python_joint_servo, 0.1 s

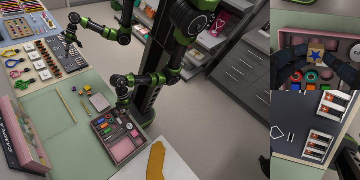R joints 32 -6 117 34 -90 124, 422 -360 958, 0 0 -100, -87 -50 0, 126, tips 0 -75 146, 12 74 147, -12 74 147. L joints -12 -16 120 -41 -111 -85, 341 234 919, 0 0 -100, -10 100 0, 20, tips 0 19 145, 12 -18 146, -12 -18 147. Torso joints 730. Base. Camera 612 554 1730, -43 -41 -80, -83 54 16
right.servo_j([0.557, -0.110, 2.045, 0.601, -1.563, 2.173])
right.gripper.move(0.126)
right.move_thumb(0.000, -0.075, 0.146)
right.move_index(0.012, 0.074, 0.147)
right.move_middle(-0.012, 0.074, 0.147)
left.servo_j([-0.211, -0.287, 2.087, -0.717, -1.941, -1.483])
left.gripper.move(0.020)
left.move_thumb(0.000, 0.019, 0.145)
left.move_index(0.012, -0.018, 0.146)
left.move_middle(-0.012, -0.018, 0.147)
torso.move(0.730)
base.move(0.000, 0.000, 0.000)

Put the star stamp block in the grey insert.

left.servo_j([-0.206, -0.281, 2.061, -0.705, -1.927, -1.475])
left.gripper.move(0.004)
left.move_thumb(0.000, 0.014, 0.144)
left.move_index(0.012, -0.014, 0.145)
left.move_middle(-0.012, -0.013, 0.145)
